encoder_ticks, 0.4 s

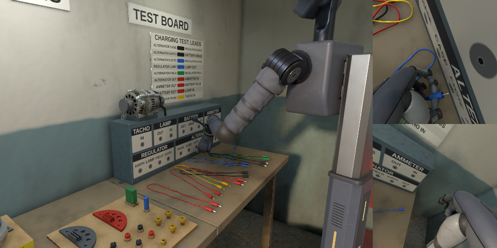R joints 86 56 -77 131 59 -88 73, 475 -182 355, 0 0 -100, 100 0 0, 72, tips 15 -12 123, 15 106 124, 6 44 75, -10 40 66, -21 39 60. L joints 32 18 -43 77 21 -74 159, 620 131 42, 59 -50 -63, 19 -68 71, 1, tips 17 -35 106, 24 -56 107, 6 -46 62, -10 -43 55, -23 -42 50. Torso joints 811. Base. Camera -446 1030 496, 79 -58 -21, -59 -81 0
3022,2684,1175,3534,2719,1044,2874,72,15,-12,123,15,106,124,6,44,75,-10,40,66,-21,39,60,2407,2251,1561,2920,2281,1208,3852,1,17,-35,106,24,-56,107,6,-46,62,-10,-43,55,-23,-42,50,811,0,0,2048

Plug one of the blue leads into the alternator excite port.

3022,2683,1175,3534,2719,1044,2874,72,15,-12,123,15,106,124,6,44,75,-10,40,66,-21,39,60,2416,2247,1563,2904,2287,1214,3839,0,20,-46,100,21,-45,100,6,-45,63,-11,-43,56,-22,-42,51,811,0,0,2048
